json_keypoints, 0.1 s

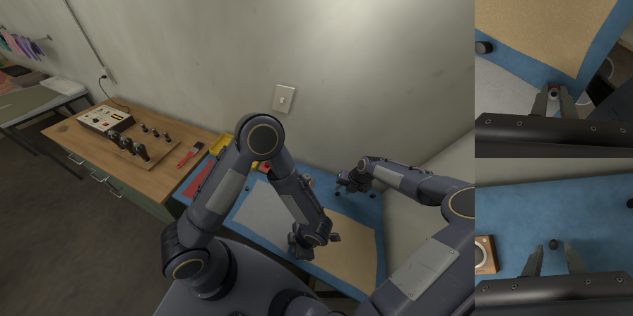R 596 -221 889, 17 1 -99, 1 -100 -1, 35. L 268 -92 863, 0 0 -100, -94 -35 0, 18. Base. Camera 43 35 1541, 58 31 -76, 47 -88 0
{"right": {"points": [575.8, -221.8, 1007.2, 595.8, -193.6, 889.0, 596.2, -248.4, 888.7]}, "left": {"points": [267.3, -91.8, 982.6, 249.9, -98.5, 862.6, 285.3, -85.3, 862.6]}, "base": [0.0, 0.0, 0.000]}

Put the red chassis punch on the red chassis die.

{"right": {"points": [575.6, -221.3, 1007.4, 595.6, -193.3, 889.2, 596.0, -248.1, 889.0]}, "left": {"points": [277.5, -84.2, 1013.1, 268.2, -88.1, 893.1, 287.0, -80.5, 893.1]}, "base": [0.1, 0.1, 0.001]}
